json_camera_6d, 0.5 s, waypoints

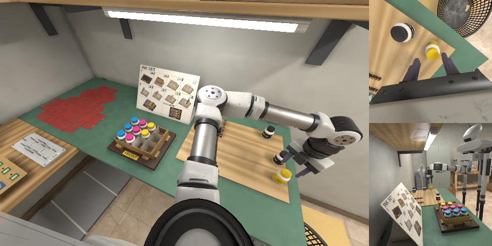R 428 177 526, -1 69 72, 37 67 -64, 54. Base. Head 14 46. Camera 622, 0 -70 -72
{"arm": {"position": [0.428, 0.177, 0.526], "rotation": [0.929, -0.262, 0.262, 0.371, 0.670, -0.643], "gripper": 0.054}, "base": [0.000, 0.000, 0.000], "head": [0.240, 0.799]}

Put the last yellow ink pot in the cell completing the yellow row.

{"arm": {"position": [0.426, 0.209, 0.551], "rotation": [0.929, -0.263, 0.261, 0.370, 0.670, -0.644], "gripper": 0.054}, "base": [0.000, 0.000, 0.000], "head": [0.240, 0.799]}
